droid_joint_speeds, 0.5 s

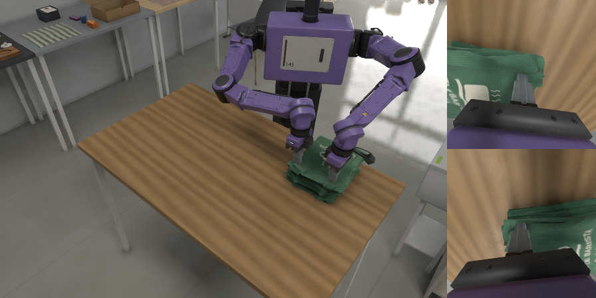R joints 69 15 109 82 -72 -119 43, 529 -3 84, 3 5 -100, -86 51 0, 0. L joints 105 18 56 68 -38 -82 -58, 600 117 84, -3 -4 -100, 86 -52 0, 0. Torso joints 723. Base. Camera 1497 -89 941, -75 -14 -65, -17 98 -2

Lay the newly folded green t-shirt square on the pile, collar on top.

[0.01, 0.02, -0.02, 0.01, 0.02, 0.00, 0.04, 1.00, -0.01, -0.03, 0.01, -0.03, 0.01, -0.02, -0.03, 1.00, 0.000, 0.000, 0.000, 0.000]
